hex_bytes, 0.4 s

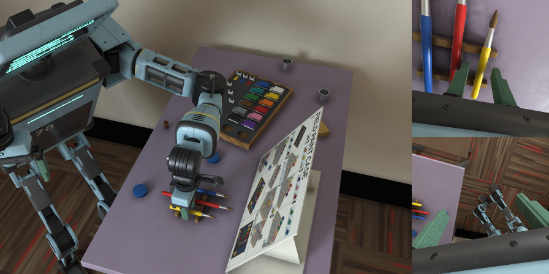R -415 735 596, 0 100 0, -98 0 -19, 110. L -59 1032 723, 0 100 1, -30 1 -95, 36. Base. Camera 1060, -1 71 70, 100 1 0

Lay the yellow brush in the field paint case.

8008008008008008000008057FE8238047FC7E3FFF800800800
